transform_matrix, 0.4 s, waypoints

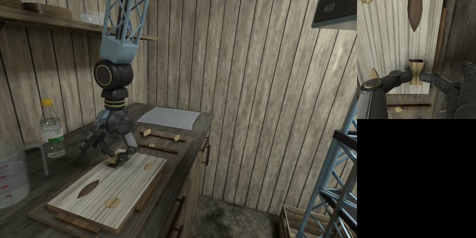R 740 -45 50, 5 -1 -100, 97 -26 5, 14, tips 0 -21 158, 30 110 168, 0 16 160, -30 111 168. Camera 516 498 402, 3 -94 -34, -100 -5 5
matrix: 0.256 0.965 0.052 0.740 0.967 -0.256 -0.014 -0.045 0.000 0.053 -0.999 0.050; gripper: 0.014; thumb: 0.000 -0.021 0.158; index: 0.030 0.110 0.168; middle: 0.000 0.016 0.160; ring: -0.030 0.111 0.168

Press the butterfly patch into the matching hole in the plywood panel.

matrix: 0.256 0.965 0.051 0.741 0.967 -0.256 -0.014 -0.045 0.000 0.053 -0.999 0.046; gripper: 0.000; thumb: 0.000 -0.018 0.156; middle: 0.000 0.013 0.158; ring: -0.030 0.110 0.168
